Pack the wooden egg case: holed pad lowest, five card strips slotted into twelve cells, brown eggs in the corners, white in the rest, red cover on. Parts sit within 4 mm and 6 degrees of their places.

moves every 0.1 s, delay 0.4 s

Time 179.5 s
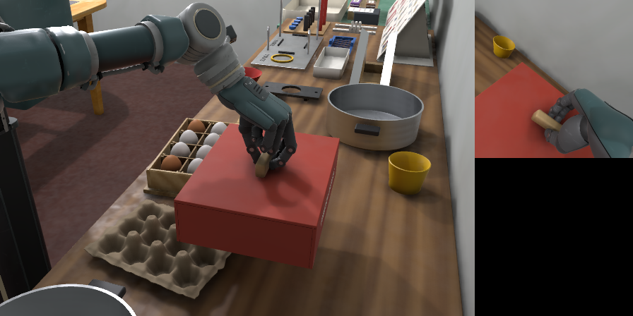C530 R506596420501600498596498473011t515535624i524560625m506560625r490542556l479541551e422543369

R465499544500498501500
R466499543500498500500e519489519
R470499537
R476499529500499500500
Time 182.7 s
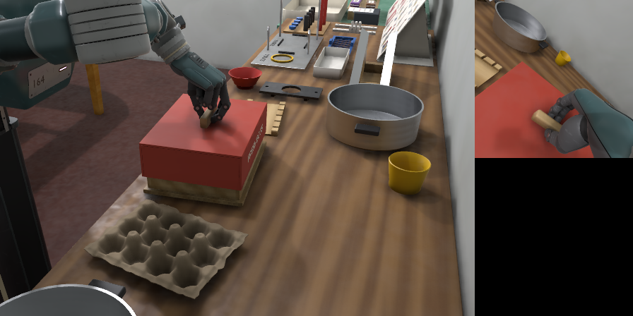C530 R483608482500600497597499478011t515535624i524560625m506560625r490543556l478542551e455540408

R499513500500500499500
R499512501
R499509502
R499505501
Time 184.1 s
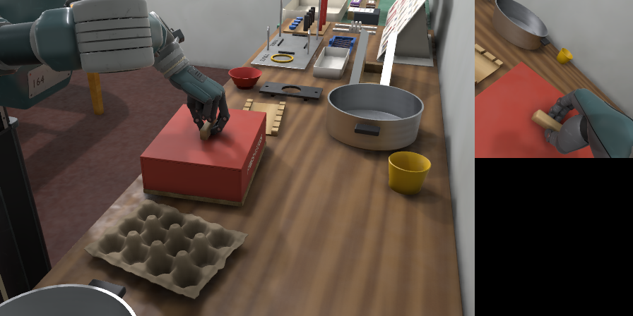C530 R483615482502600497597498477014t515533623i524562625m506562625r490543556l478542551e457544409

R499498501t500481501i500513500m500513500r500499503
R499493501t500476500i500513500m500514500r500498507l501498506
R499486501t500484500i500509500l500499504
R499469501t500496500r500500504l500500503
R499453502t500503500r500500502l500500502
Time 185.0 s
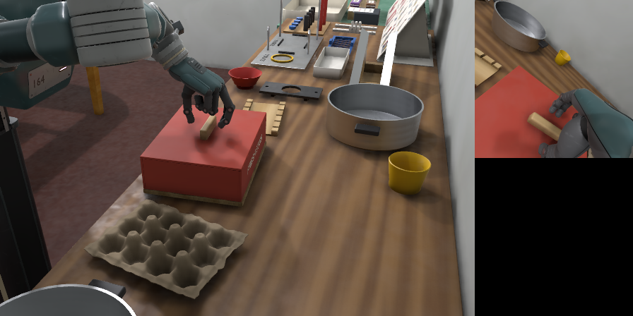C530 R483605482502600497597498477053t515511624i524579625m506579625r490541564l478540557e454537408

hold
hold
hold
Rl501499501
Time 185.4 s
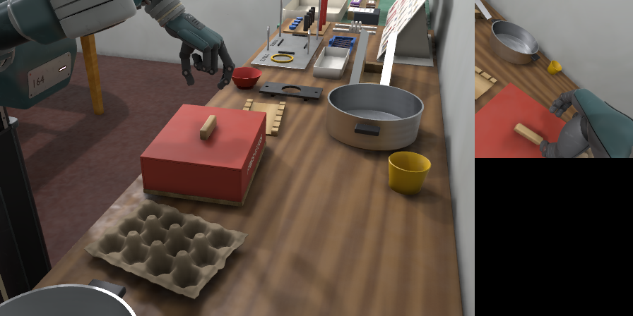C530 R482588482502600497597498478050t515514624i524579625m506579625r490541566l478540559e451529406

hold
hold
hold
hold
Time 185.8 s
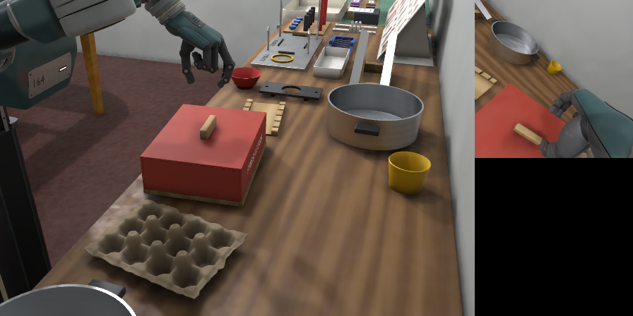C530 R483588482502600497597498478050t515514624i524579625m506579625r490541566l478539559e451529406

hold
hold
hold
hold
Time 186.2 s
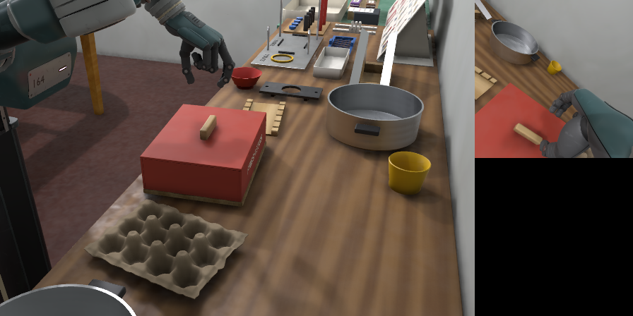C530 R483588482502600497597498478050t515514624i524579625m506579625r490541566l479539560e451529406

hold
hold
hold
hold
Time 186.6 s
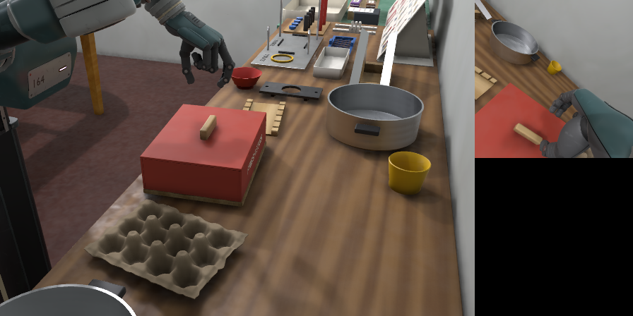C530 R483588482502600497597498478050t515514624i524579625m506579625r490541566l479539560e451529406

done
